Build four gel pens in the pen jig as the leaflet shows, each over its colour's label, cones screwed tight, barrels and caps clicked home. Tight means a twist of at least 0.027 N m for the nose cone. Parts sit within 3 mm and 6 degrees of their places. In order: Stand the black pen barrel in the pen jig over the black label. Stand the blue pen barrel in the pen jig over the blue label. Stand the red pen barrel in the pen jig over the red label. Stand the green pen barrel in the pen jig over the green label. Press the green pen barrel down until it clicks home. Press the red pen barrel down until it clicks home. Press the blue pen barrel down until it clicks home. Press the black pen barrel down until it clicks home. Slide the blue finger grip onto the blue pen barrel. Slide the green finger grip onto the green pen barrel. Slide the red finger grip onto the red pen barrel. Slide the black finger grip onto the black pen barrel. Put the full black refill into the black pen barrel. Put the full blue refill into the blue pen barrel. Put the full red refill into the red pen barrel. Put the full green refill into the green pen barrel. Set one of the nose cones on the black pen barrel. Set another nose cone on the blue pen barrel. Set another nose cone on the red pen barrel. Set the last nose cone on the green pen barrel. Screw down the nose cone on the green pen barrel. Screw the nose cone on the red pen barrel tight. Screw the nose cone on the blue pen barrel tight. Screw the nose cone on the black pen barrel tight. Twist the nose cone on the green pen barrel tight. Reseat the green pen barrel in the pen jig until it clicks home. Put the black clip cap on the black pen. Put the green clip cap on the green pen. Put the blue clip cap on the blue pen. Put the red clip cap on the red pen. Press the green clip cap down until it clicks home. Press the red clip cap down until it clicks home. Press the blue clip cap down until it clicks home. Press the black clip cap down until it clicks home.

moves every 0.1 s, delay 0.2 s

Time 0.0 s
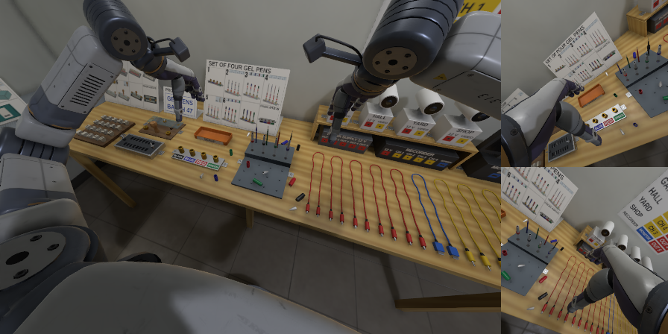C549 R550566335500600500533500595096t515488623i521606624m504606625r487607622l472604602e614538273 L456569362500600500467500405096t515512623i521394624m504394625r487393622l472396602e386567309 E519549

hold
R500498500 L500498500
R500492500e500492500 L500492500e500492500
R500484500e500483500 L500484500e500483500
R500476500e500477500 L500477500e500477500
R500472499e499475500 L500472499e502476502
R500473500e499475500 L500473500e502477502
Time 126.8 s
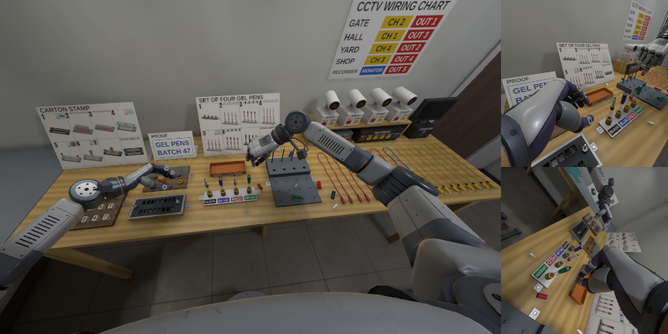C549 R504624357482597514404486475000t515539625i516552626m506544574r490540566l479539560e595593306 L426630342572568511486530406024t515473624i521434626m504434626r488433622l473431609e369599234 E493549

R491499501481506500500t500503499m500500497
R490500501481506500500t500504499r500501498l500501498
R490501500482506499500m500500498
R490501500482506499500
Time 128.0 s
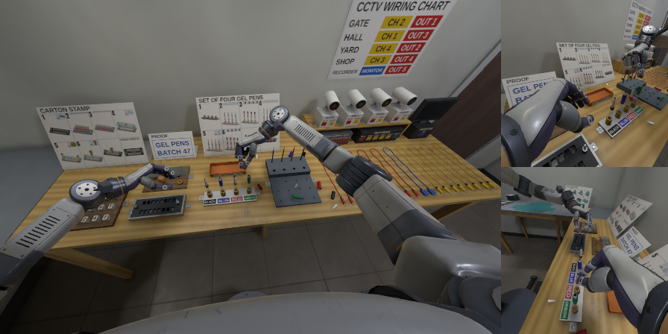C549 R492624355481581444402486513000t515540625i517551626m506544570r490541563l478540557e573593315 L426630342572568511486530406024t515473624i521434626m504434626r488433622l473431609e369599234 E493549

R482510497483504496500
R486508498487503497500
R491506498491502498500
R496502499495501499500
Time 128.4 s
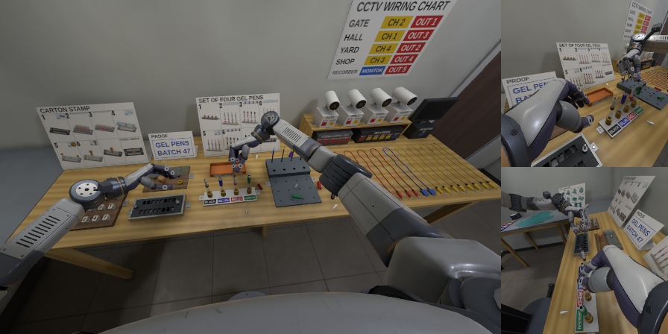C549 R485627353482566427402497521000t515539625i517551626m506544570r490541563l478540557e562593317 L426630342572568511486530406024t515473624i521434626m504434626r488433622l473431609e369599234 E493549

hold
Ri500497499
hold
hold
Ri500498499
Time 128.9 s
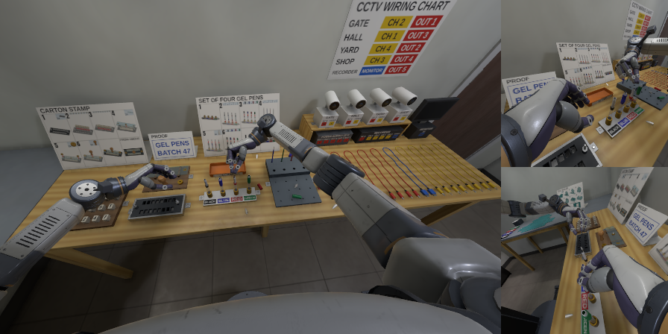C549 R484628353482561423403500523000t515539625i517551625m506544570r490541563l478540557e558593317 L426630342572568511486530406024t515473624i521434626m504434626r488433622l473431609e369599234 E493549

hold
Rt500503499i501500500m500500501l501500501
Rt500503499i500502500m500500502r500499502l501499501
Rt500503499m500500503l500499502
Rr500500502
Rl500500501
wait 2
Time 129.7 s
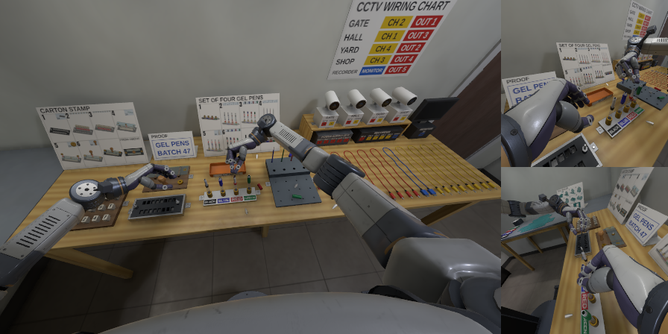C549 R484628353482561423403500523000t515538625i517550625m506544573r490540565l479539559e558593317 L426630342572568511486530406024t515473624i521434626m504434626r488433622l473431609e369599234 E493549

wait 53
R500500501501500500500
R506500503505498500500t500501499i500504501
R512500506510496500500t500495500i499510502m500500501e511493503
R518501508514494500500t500489499i498516501r500500501l500500501
R520501508517493500500t500489499i498516500
R521500508518493499500t500493500
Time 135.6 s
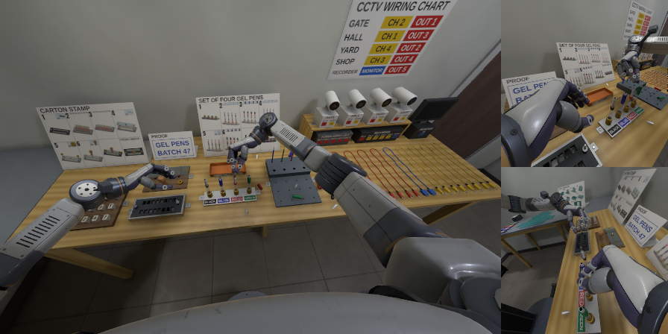C549 R487628355484568428402498519000t515536625i517554626m506544574r490541565l479539559e562591318 L426630342572568511486530406024t515473624i521434626m504434626r488433622l473431609e369599234 E493549

R521501508517493499500t500497500
R520502508517492499500
R519504508517491498500
R517506507517491498500
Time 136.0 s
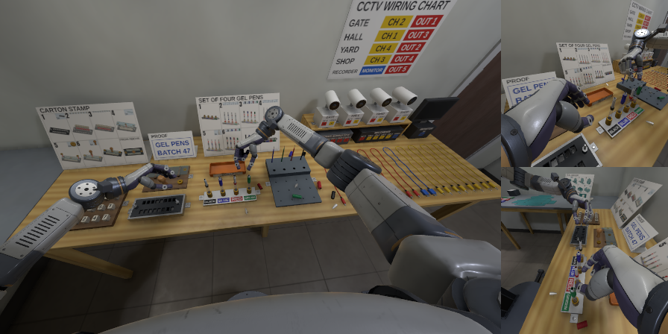C549 R495629359492584446400495508014t515527624i515567626m506544574r490540566l478539560e569589318 L426630342572568511486530406024t515473624i521434626m504434626r488433622l473431609e369599234 E493549

R516509506516491498500
R517519507513493498500t500501500
R519530508509495498500
R517542507505497498500e500509496
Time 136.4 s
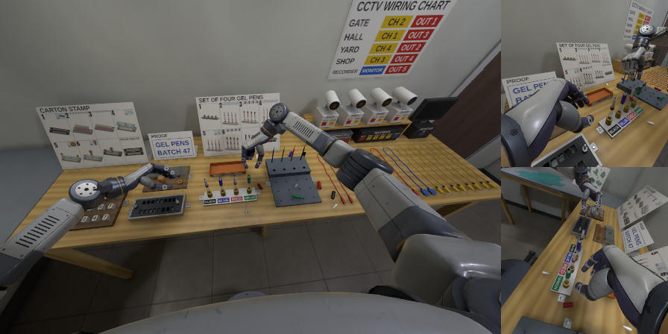C549 R502632362499593464400497496014t515526624i515567626m506544574r490540566l478539560e573588317 L426630342572568511486530406024t515473624i521434626m504434626r488433622l473431609e369599234 E493549

R512546506503498499500
R507538503
R504527501
R502512501501500500500
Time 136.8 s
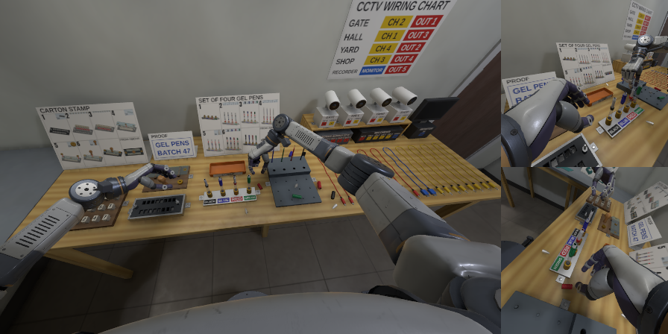C549 R509647365503596473400500491013t515527624i515567626m506544574r490540566l478539560e573592316 L426630342572568511486530406024t515473624i521434626m504434626r488433622l473431609e369599234 E493549

hold
R500500500
hold
hold
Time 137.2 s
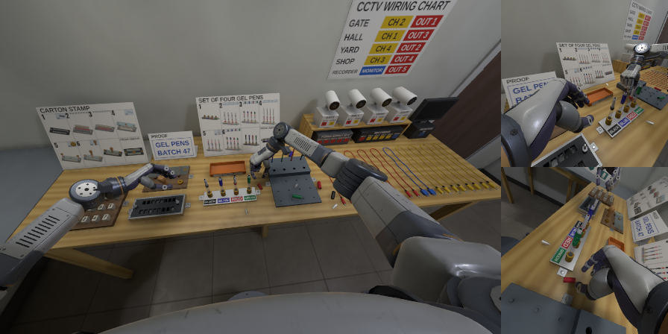C549 R510654366503596474400500490013t515527624i515567626m506544574r490540566l478539560e572595315 L426630342572568511486530406024t515473624i521434626m504434626r488433622l473431609e369599234 E493549

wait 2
R501509496
R502518492
R503523492
R502521495501499500500
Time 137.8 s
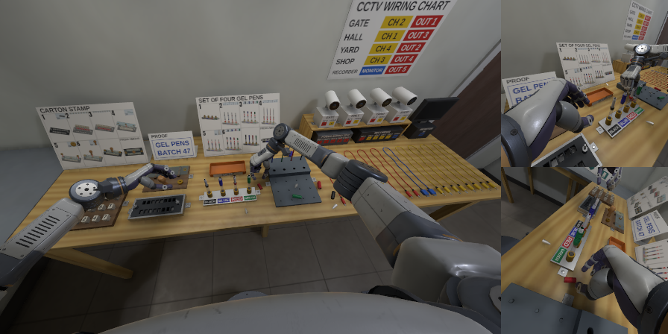C549 R510656364503596474400500490013t515527624i515567626m506544574r490540566l478539560e572595315 L426630342572568511486530406024t515473624i521434626m504434626r488433622l473431609e369599234 E493549

R500517498
R499512499
R500507500
hold
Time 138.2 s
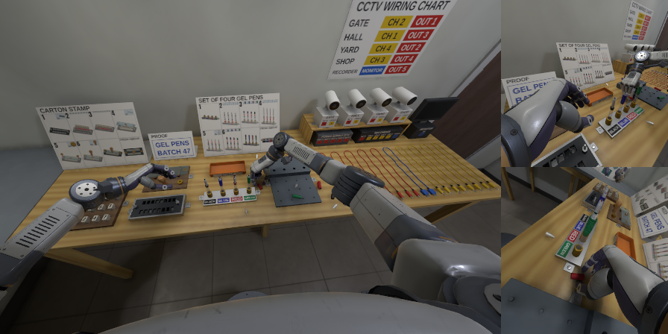C549 R510664363503597474401500489013t515527624i515567626m506544574r490540566l478539560e571599313 L426630342572568511486530406024t515473624i521434626m504434626r488433622l473431609e369599234 E493549

hold
R500501500
Ri499500500
Rt500500501
Ri499499500
Rt500504500i500495500
Rt500506500
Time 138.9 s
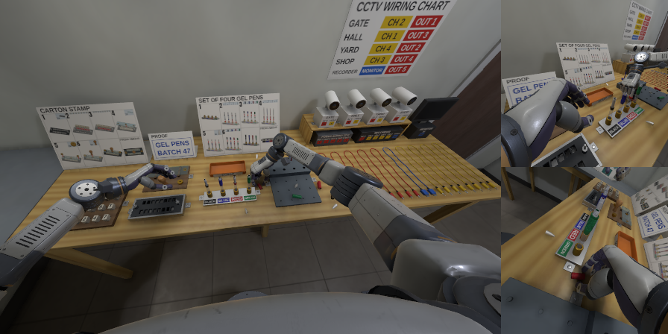C549 R510665363503597475401500490013t515528625i515567626m506544574r490540566l478539560e571599313 L426630342572568511486530406024t515473624i521434626m504434626r488433622l473431609e369599235 E493549

Ri501494500
Rt500506500i501494500
Rt500507499i501494500
Rt499507499i500494500
